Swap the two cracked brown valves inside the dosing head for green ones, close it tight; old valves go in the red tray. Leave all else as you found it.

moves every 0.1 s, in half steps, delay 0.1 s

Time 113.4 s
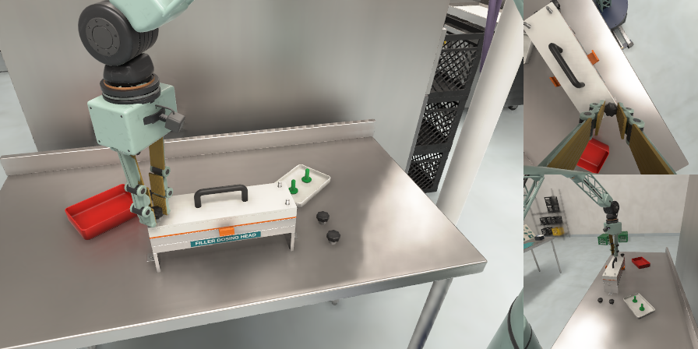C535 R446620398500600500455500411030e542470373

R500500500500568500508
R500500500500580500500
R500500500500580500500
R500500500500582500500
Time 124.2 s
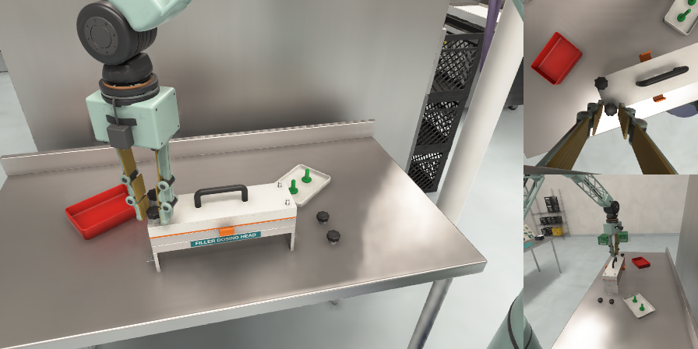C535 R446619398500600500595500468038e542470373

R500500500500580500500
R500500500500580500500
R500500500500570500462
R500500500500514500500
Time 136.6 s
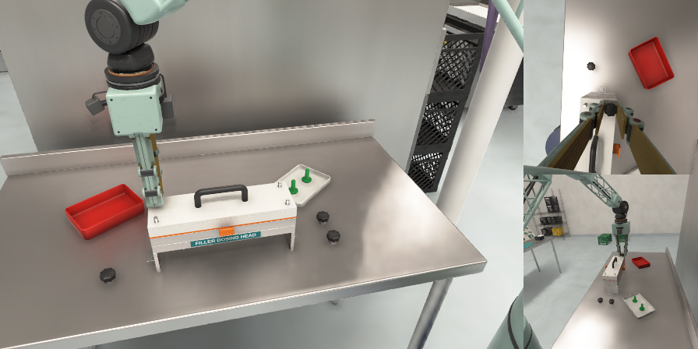C535 R443620414500600500476500597030e538475381

R500500500500422500500
R500500500500422500500
R500500500500422500500
R500500500500424500500
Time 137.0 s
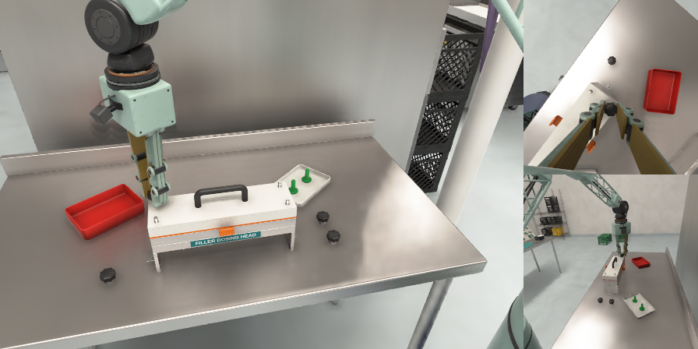C535 R443620414500600500427500568030e539475381

R500500500500424500500
R500500500500422500500
R500500500500422500500
R500500500500422500500
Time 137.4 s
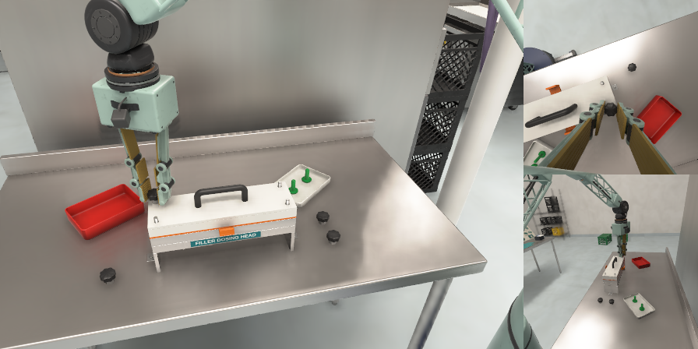C535 R443620414500600500402500517030e539475381

R500500500500424500500
R500500500500424500500
R500500500500422500500
R500500500500422500500
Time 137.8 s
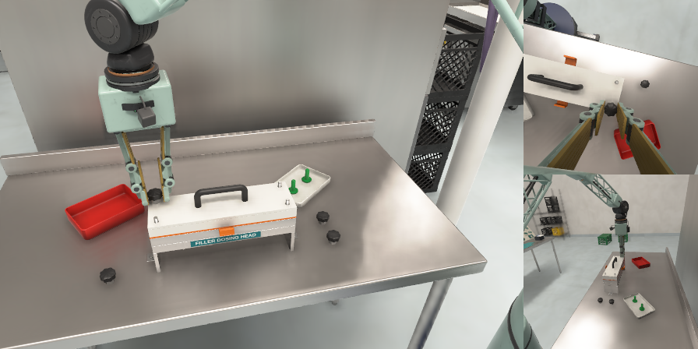C535 R443620414500600500408500461030e539475381

R500500500500422500500
R500500500500428500500
R500500500500456500500
R500500500500484500500
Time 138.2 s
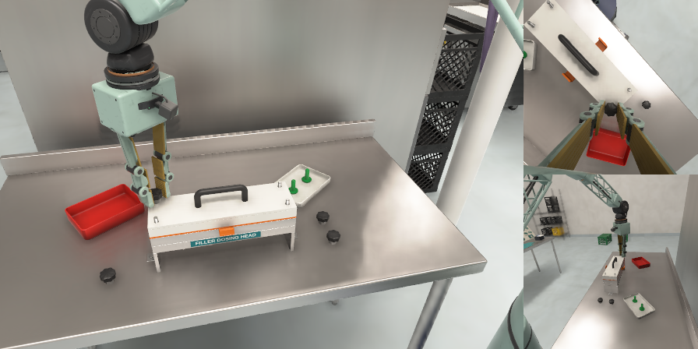C535 R443620414500600500443500418030e538475381

hold
hold
R500500500500534500510
R500500500500568500508
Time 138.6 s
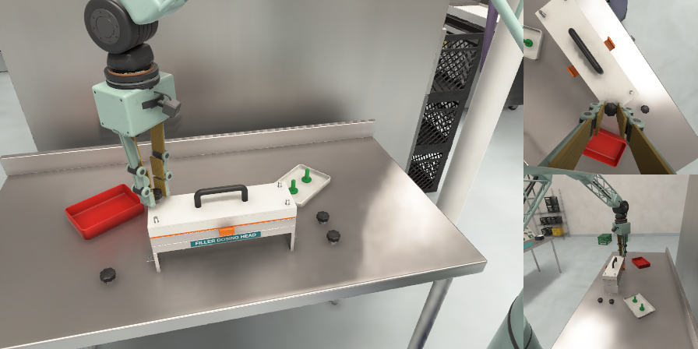C535 R443620414500600500449500414030e538475381

R500500500500582500500
R500500500500582500500
R500500500500582500500
R500500500500580500500
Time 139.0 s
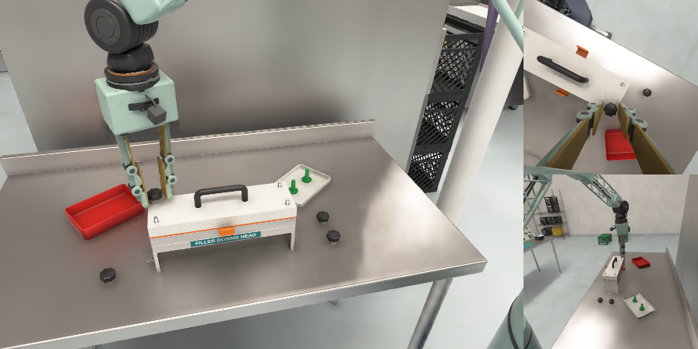C535 R443620414500600500412500453038e539475381

R500500500500580500500
R500500500500580500500
R500500500500580500500
R500500500500582500500
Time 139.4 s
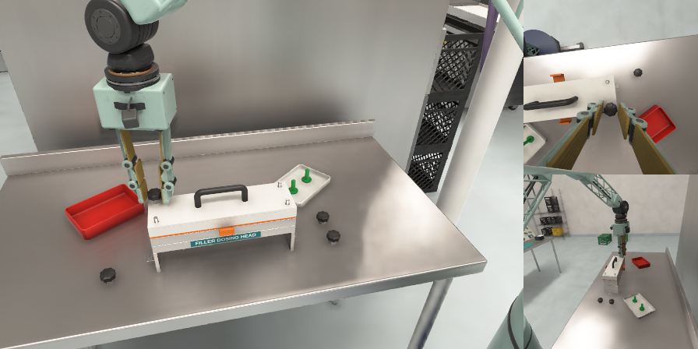C535 R443620414500600500401500511038e539475381

R500500500500582500500
R500500500500582500500
R499500498500580500500
R499500498500580500500
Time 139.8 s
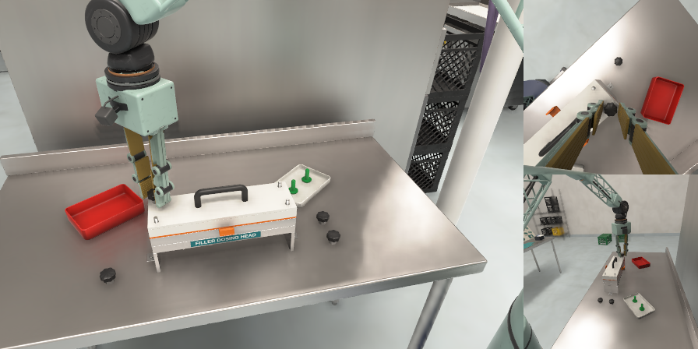C535 R443620414500600500425500566038e539475381

R500498500499580498500
R501498502499582498500
R500500500500582500500
R500502500500580500500
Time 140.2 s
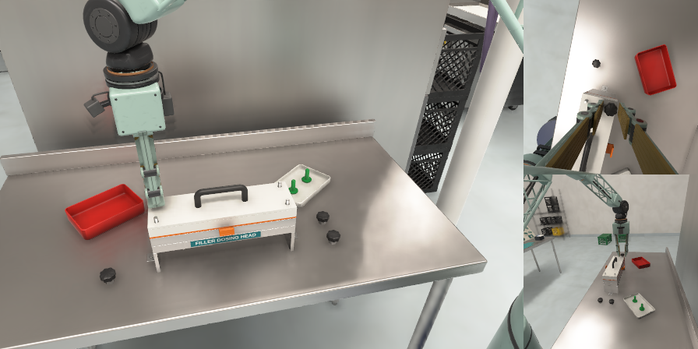C535 R443620414500600500476500597038e538475381

R500500500500580500500
R500500500500580500500
R502500499500580500500
R500500500500582500500
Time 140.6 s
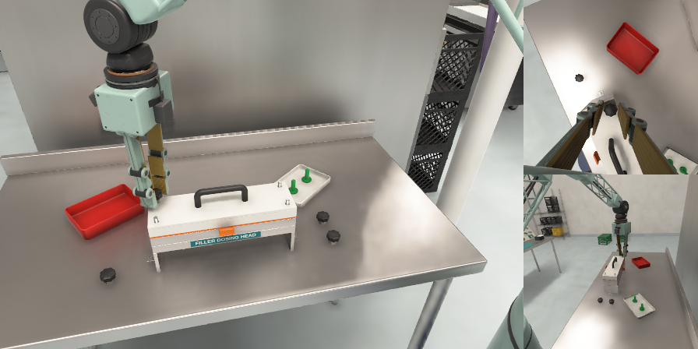C535 R443620413500600500535500594038e538475381

R500500500500582500500
R500500500500582500500
R500500500500580500500
R500500500500580500500
